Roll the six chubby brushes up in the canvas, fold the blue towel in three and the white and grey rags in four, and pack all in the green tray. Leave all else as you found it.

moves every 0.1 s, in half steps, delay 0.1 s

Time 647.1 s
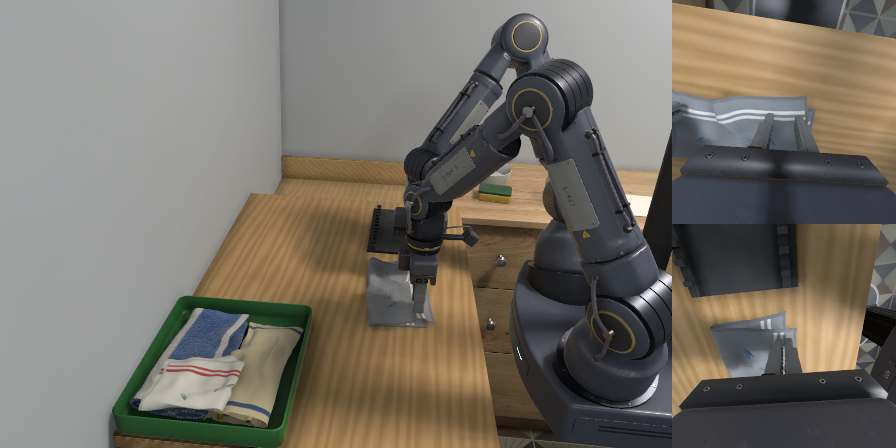C527 R548666541500600500599500486003e593549566 L543666503500600500493500400030e574550460

R499508498 L502508499
R499510498 L502512499
R499512498 L501512498
R500510500 L501512498
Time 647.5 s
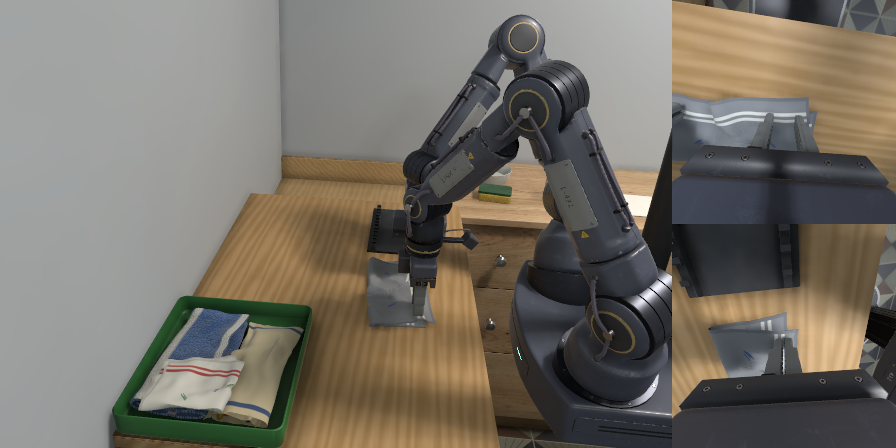C527 R547669541500600500599500486003e591550566 L544669503500600500493500400030e573551462

R500508500 L501508498
R502504499e496506507 L502504499
L502502499
hold
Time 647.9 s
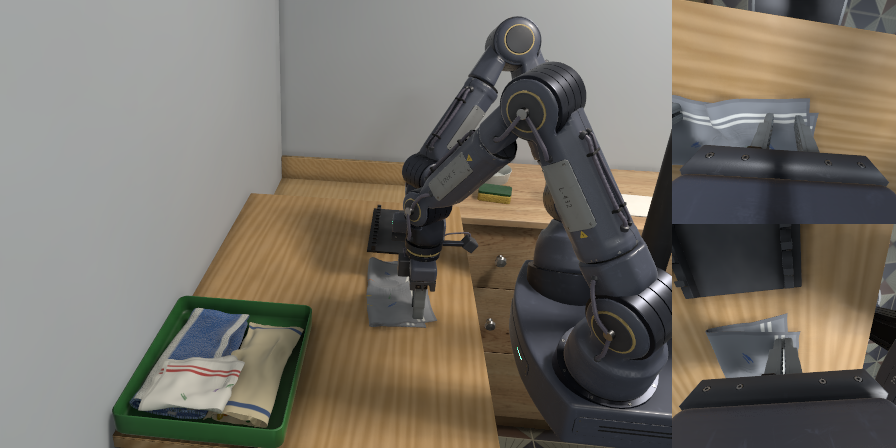C527 R547670541500600500599500486003e590551566 L543670503500600500493500400030e573551462

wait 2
R502500501
R502500506
R503500510
R503500512
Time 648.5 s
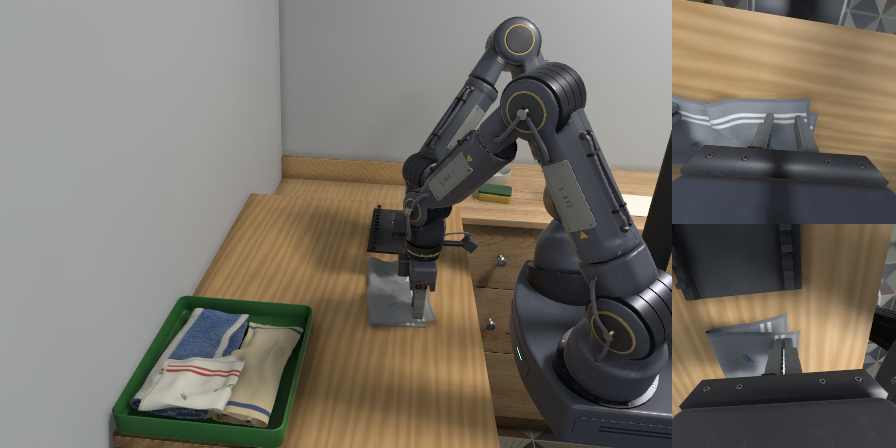C527 R547670542500600500599500486003e591551567 L543670503500600500493500400030e573551462

R504500514
R504500515
R504500515
R504500514
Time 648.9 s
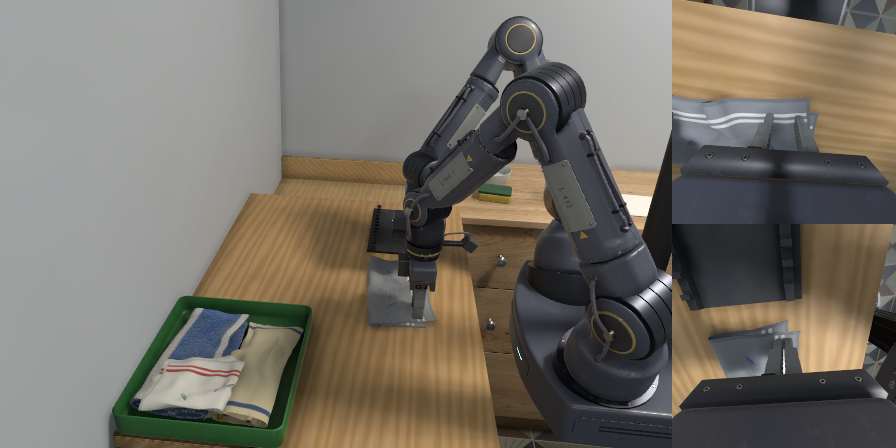C527 R548670545500600500599500486003e592551568 L543670503500600500493500400030e573551462

R503500512
R502500508
R502500506
hold
